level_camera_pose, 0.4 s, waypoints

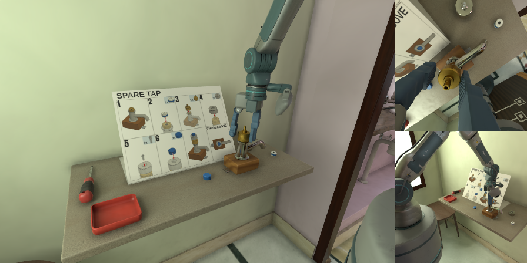R 186 259 635, 0 100 -1, 89 0 -46, 52. Base. Camera 381, 1 36 93, 100 -2 0
R547565409500600499589500454052 B500500500

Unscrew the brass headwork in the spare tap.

R544565406499600500544500410052 B500501500
